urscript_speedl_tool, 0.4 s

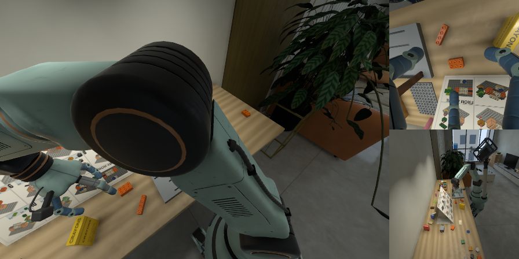R -289 424 130, 31 95 -2, -95 31 8, 98, tips 0 -57 146, 49 28 147, -49 28 147. Base. Head -36 49. Camera 1529, 0 75 66, 100 0 0

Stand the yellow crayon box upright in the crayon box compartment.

speedl(in_tool([0.177, 0.083, 0.045, 0.15, -0.14, -0.38]), a=5)
rq_move(79)
set_thumb([0.000, 0.000, 0.000])
set_index([0.000, 0.000, 0.000])
set_middle([0.000, 0.000, 0.000])
set_base([0.000, 0.000, 0.000])
set_head([0.00, 0.00])
